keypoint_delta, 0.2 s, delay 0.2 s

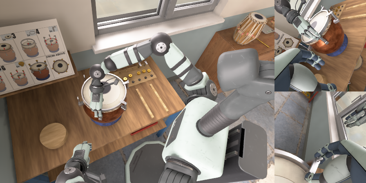R -91 743 356, 0 100 -1, -4 -1 -100, 33, tips 14 15 105, 21 63 106, 5 60 105, -8 36 47. L -105 690 130, 3 100 0, 9 0 -100, 43, tips 13 -12 105, 20 -67 105, 5 -67 105, -8 -34 55. Base. Camera 1012, 11 83 54, 99 -13 0

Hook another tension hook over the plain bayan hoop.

R500500500500500511499499489t500495500i500505500m500508500r500499504 L500500500500500505500500496t500500500i500500500m500499500r500500500
